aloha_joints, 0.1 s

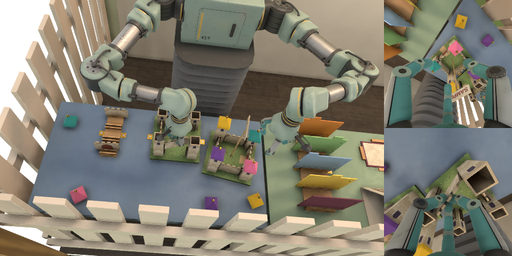R joints 82 33 -88 114 -134 108 27, 451 -114 136, 5 2 -100, -94 -33 -5, 2, tips 0 -11 147, 7 5 146, -6 5 147. L joints 100 38 -85 98 -124 125 -6, 505 198 287, 0 0 -100, 92 -39 0, 68, tips 0 42 147, 36 -21 147, -36 -21 147. Torso joints 391. Base. Camera 952 -149 1129, -49 8 -87, -4 99 11
[1.751, 0.670, -1.483, 1.705, -2.168, 2.179, -0.106, 0.48, 0.000, 0.042, 0.147, 0.036, -0.021, 0.147, -0.036, -0.021, 0.147, 1.439, 0.572, -1.532, 1.986, -2.336, 1.889, 0.472, 0.02, 0.000, -0.011, 0.147, 0.007, 0.005, 0.146, -0.006, 0.005, 0.147, 0.391, 0.000, 0.000, 0.000]

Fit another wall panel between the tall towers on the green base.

[1.751, 0.670, -1.483, 1.705, -2.168, 2.179, -0.106, 0.48, 0.000, 0.043, 0.146, 0.037, -0.022, 0.147, -0.037, -0.022, 0.147, 1.399, 0.571, -1.492, 2.002, -2.397, 1.930, 0.721, 0.00, 0.000, -0.001, 0.143, -0.002, -0.001, 0.140, 0.003, -0.002, 0.141, 0.391, 0.000, 0.000, 0.000]
